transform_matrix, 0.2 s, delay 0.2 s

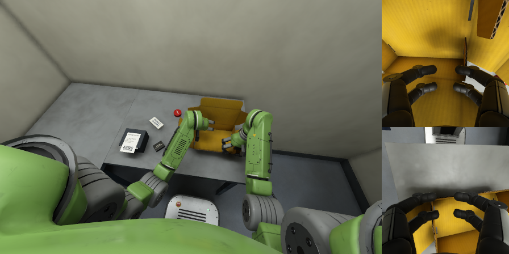R 402 -144 73, -13 19 -97, -1 98 19, 30, tips 19 -23 130, 18 23 130, -18 23 131, -18 -20 128. L 537 16 75, 50 -17 -85, 9 98 -15, 31, tips 19 24 131, 18 -23 130, -18 -23 130, -18 23 131. Base. Head 10 58. Camera 95 11 748, 52 9 -85, 17 -98 0
right matrix: -0.992 -0.005 -0.130 0.402 -0.030 0.982 0.187 -0.144 0.127 0.189 -0.974 0.073; gripper: 0.030; thumb: 0.019 -0.023 0.130; index: 0.018 0.023 0.130; middle: -0.018 0.023 0.131; ring: -0.018 -0.020 0.128
left matrix: -0.864 0.089 0.496 0.537 0.002 0.985 -0.173 0.016 -0.504 -0.148 -0.851 0.075; gripper: 0.031; thumb: 0.019 0.024 0.131; index: 0.018 -0.023 0.130; middle: -0.018 -0.023 0.130; ring: -0.018 0.023 0.131
base: 0.000 0.000 0.000
head: 0.176 1.011

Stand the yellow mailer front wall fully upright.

right matrix: -0.978 0.011 -0.209 0.443 -0.029 0.982 0.186 -0.143 0.207 0.188 -0.960 0.059; thumb: 0.019 -0.023 0.131; index: 0.018 0.023 0.131; ring: -0.018 -0.026 0.132
left matrix: -0.868 0.087 0.489 0.537 -0.006 0.983 -0.185 0.017 -0.496 -0.164 -0.853 0.063; gripper: 0.036; thumb: 0.019 0.030 0.135; ring: -0.018 0.024 0.131
head: 0.174 1.010
